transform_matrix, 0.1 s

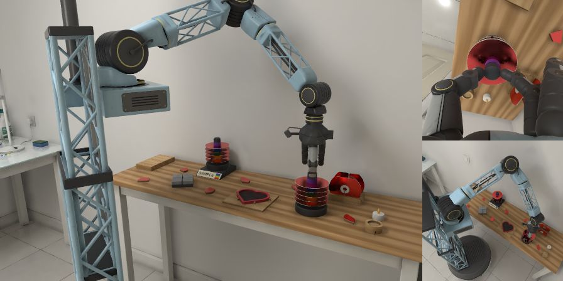R 659 -237 958, 1 0 -100, 67 74 0, 29, tips 0 -28 176, 30 107 171, 0 24 178, -30 103 172. Camera -195 -1181 1403, 42 87 -25, 90 -44 -3
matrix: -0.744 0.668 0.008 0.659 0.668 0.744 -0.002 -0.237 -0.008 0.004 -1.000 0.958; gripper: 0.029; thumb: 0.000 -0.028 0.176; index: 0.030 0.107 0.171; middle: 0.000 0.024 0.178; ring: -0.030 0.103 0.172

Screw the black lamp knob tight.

matrix: -0.447 0.894 0.001 0.658 0.894 0.447 0.002 -0.236 0.001 0.002 -1.000 0.957; gripper: 0.014; thumb: 0.000 -0.018 0.173; index: 0.030 0.108 0.171; middle: 0.000 0.014 0.174; ring: -0.030 0.098 0.176
